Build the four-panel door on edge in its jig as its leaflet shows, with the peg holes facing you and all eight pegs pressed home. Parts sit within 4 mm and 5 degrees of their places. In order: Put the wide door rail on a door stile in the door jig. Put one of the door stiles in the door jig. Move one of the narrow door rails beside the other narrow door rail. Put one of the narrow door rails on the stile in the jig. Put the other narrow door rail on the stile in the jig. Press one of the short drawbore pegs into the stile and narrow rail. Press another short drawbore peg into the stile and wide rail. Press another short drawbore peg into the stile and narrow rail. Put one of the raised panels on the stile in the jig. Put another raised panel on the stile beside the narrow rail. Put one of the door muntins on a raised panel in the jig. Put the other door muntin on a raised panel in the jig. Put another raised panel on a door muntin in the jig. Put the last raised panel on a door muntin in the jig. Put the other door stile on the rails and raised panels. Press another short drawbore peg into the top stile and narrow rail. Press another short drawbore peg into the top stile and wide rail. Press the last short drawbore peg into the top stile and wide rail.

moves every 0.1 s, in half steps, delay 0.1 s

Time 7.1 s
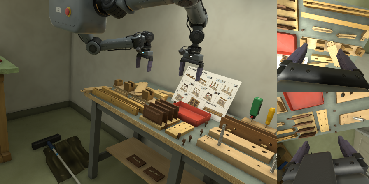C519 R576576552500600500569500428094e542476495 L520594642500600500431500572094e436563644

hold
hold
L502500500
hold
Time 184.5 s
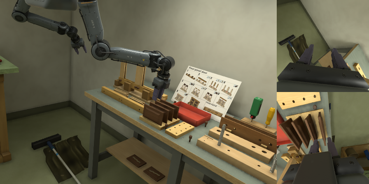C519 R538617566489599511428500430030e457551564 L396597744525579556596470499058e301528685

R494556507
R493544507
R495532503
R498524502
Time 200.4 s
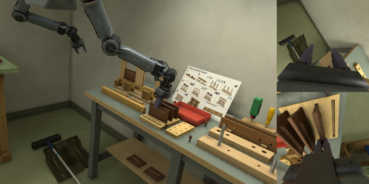C519 R543631579482597518428499430008e470545571 L396597744525579556596470499058e301528685

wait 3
R500486500
R500470500
R502464500
R500464500
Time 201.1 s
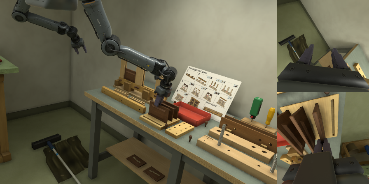C519 R543626579482597518428500430008e468546571 L396597744525579556596470499058e301528685

R496464499499492496500
R490462498496482491500
R481456494494476489500
R475450493495470487500
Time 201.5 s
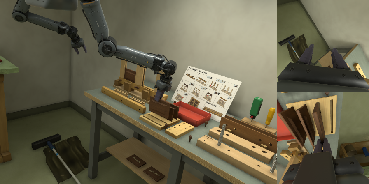C519 R542618578485598515435501424008e460549568 L396597744525579556596471499058e301528685

R466452495495468487500
R464454495495470487500
R465454493495470485500
R463456492495470485500
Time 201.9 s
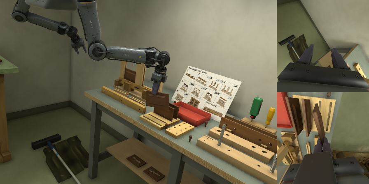C519 R535607577494600507455504411008e447553561 L396597744525579556596471499058e301528685

R458460493495470487500
R457464493495470487500
R453472492495470485500
R446480493495470485500
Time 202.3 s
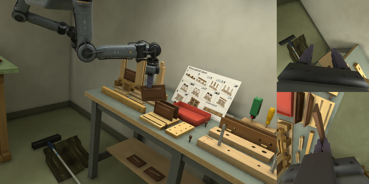C519 R525598576504600503477504403008e434555554 L396597744525579556596470499058e301528685

R444488493495470485500
R444496493495470485500
R444504493495470487500
R444510493493470486500
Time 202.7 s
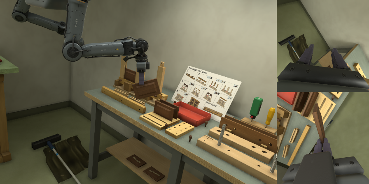C519 R513596574515599501501501400008e417552545 L396597744525579556596471499058e301528685

R446514493493470484500
R448518493495470485500
R448522493495470485500
R450524496495470485500e473454405
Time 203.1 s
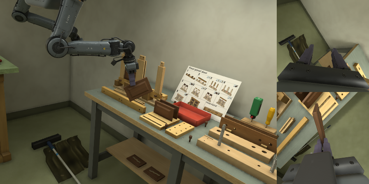C519 R501600573526596501524494403008e404545529 L396597744525579556596471499058e301528685

R458520495497474487500e494456409
R468516497498480491500e507464428
R484508499499490496500e506480460
R496502499e502494490
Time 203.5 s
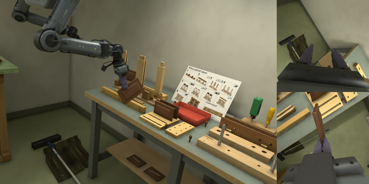C519 R492604572534594503540489409008e405537513 L396597744525579556596470499058e301528685

Re498500500
hold
hold
hold
hold
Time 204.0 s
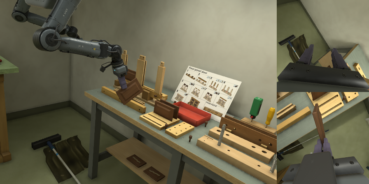C519 R492604572534594503540489409008e404538514 L396597744525579556596470499058e301528685

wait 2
B500503503
B499512514
B498524528
B496537542
R498500501500500498500 B495547553
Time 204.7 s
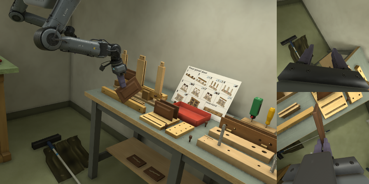C519 R488604583534594505545489412008e403538522 L382597749522579558595470504058e286528684

B494555562
B493559567
B493561570
B493560569
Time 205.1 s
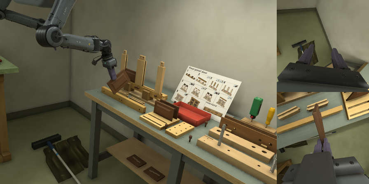C519 R468604619533594512561488422008e397537542 L331597761510579561593470523058e249528678

B493557565
B494550557
B496541547
B497530534
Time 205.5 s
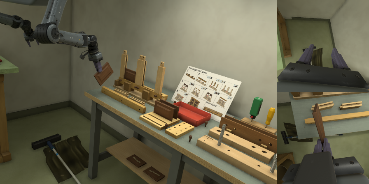C519 R441605649530594518575489435008e388537559 L280597763499579561587470540058e218528666

B498517520
B499506507
hold
hold
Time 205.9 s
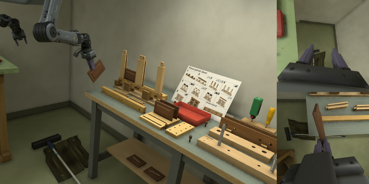C519 R434604656529594519579488439008e385537562 L267597762495579561585470544058e212528663

hold
hold
R507484498495492496500
R512466495491484492500
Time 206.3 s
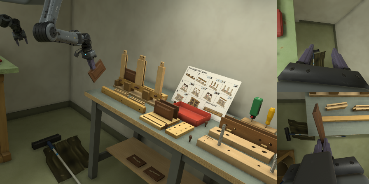C519 R434604656529594519579488440008e387537562 L267597762495579561585471544058e212528663

R526450488485478490500
R534442484481474489500
R540436481481474489500
R544434482479474488500
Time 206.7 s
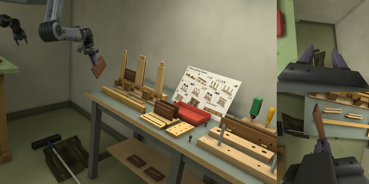C519 R440593653533593513587475457008e393536560 L267597762495579561585470544058e212528663

R547434482478474489500
R555432484478472489500
R557434482477474491500
R562434482475474492500
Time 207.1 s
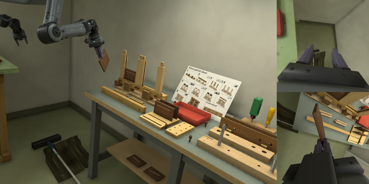C519 R450578649538592505591464481008e389541567 L267597762495579561585471544058e212528663

R572434483474474494500
R577438486474476494500
R587442487474476496500
R594448488474476499500
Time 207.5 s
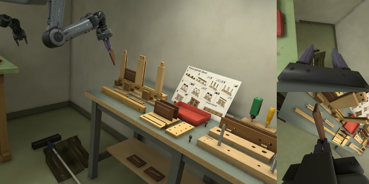C519 R466564645542591495591459507008e396548582 L267597762495579561585470544058e212528663

R597458493475476502500
R603466496476478503500
R603474498479478506500
R604478501479478509500
